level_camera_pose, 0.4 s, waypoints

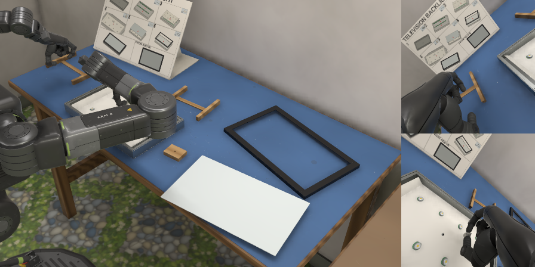R -236 893 1261, 0 100 0, 68 0 73, 2, tips 18 34 106, 20 57 108, 6 45 63, -10 42 56, -22 41 51. L -502 868 1488, 0 100 0, -68 0 -73, 30, tips 16 -15 107, 16 -79 108, 7 -43 74, -10 -41 66, -22 -39 60. Base. Camera 971, 0 63 78, 100 0 0
R441723565500600500568500573002t500500500i500500500m500500500r500500500l500500500 L374717622500600500432500427030t500500500i500500500m500500500r500500500l500500500 B500500500

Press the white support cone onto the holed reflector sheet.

R434735571500600501569499573000t501510495i501489494m500498500l501499501 L375717622501600501431501428031t501501500r500501499l500500499 B499500500
